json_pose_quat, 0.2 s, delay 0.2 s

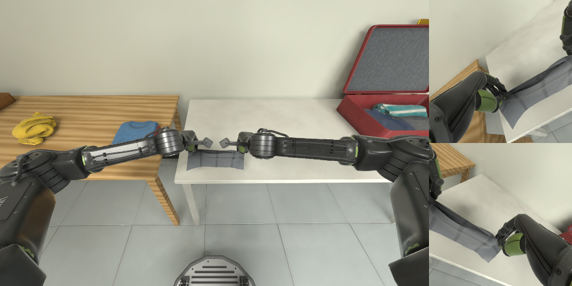R 516 -105 146, 14 7 -99, 99 -3 13, 0, tips 12 49 120, 20 58 125, 4 59 125, -12 52 121, -28 54 109. L 522 90 147, 13 -7 -99, -99 4 -13, 0, tips 18 -50 120, 26 -61 126, 4 -56 123, -12 -54 121, -28 -56 109. Base. Head 0 46. Camera 105 0 625, 69 0 -72, 0 -100 0
{"right": {"position": [0.516, -0.105, 0.146], "rotation": [0.021, 0.713, 0.697, 0.075], "gripper": 0.000, "thumb": [0.012, 0.049, 0.120], "index": [0.020, 0.058, 0.125], "middle": [0.004, 0.059, 0.125], "ring": [-0.012, 0.052, 0.121], "little": [-0.028, 0.054, 0.109]}, "left": {"position": [0.522, 0.090, 0.147], "rotation": [0.022, -0.689, 0.721, -0.070], "gripper": 0.000, "thumb": [0.018, -0.050, 0.120], "index": [0.026, -0.061, 0.126], "middle": [0.004, -0.056, 0.123], "ring": [-0.012, -0.054, 0.121], "little": [-0.028, -0.056, 0.109]}, "base": [0.000, 0.000, 0.000], "head": [0.001, 0.801]}

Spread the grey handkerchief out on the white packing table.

{"right": {"position": [0.514, -0.105, 0.146], "thumb": [0.019, 0.072, 0.107], "index": [0.020, 0.037, 0.116], "middle": [0.005, 0.049, 0.121]}, "left": {"position": [0.520, 0.090, 0.147], "thumb": [0.019, -0.071, 0.107], "index": [0.020, -0.039, 0.117], "middle": [0.004, -0.052, 0.121]}, "head": [0.001, 0.799]}
